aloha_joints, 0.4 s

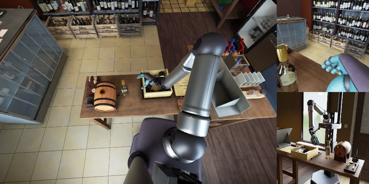R joints -1 64 13 110 -61 -44 42, 451 269 165, -20 55 -81, 81 56 18, 79, tips 15 0 124, 21 94 126, 4 93 126, -12 94 122, -27 95 107. Torso joints 926. Base. Camera 3 170 940, 42 11 -90, 25 -97 0
[-0.015, 1.118, 0.234, 1.915, -1.067, -0.763, 0.725, 0.82, 0.015, 0.000, 0.124, 0.021, 0.094, 0.126, 0.004, 0.093, 0.126, -0.012, 0.094, 0.122, -0.027, 0.095, 0.107, 0.926, 0.000, 0.000, 0.000]

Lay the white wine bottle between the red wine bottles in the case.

[0.025, 1.292, 0.327, 1.979, -0.806, -0.982, 0.664, 0.82, 0.015, 0.000, 0.124, 0.021, 0.094, 0.126, 0.004, 0.094, 0.126, -0.012, 0.095, 0.122, -0.027, 0.095, 0.107, 0.926, 0.000, 0.000, 0.000]
